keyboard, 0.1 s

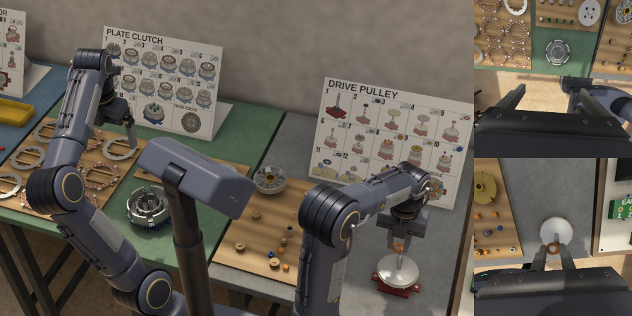R 310 1279 997, 0 100 0, 92 0 -38, 26. L -373 1075 1198, 0 100 0, 93 0 -37, 110. Base. Camera 1432, -4 70 72, 100 6 0

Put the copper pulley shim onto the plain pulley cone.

R> d1 f1 x26
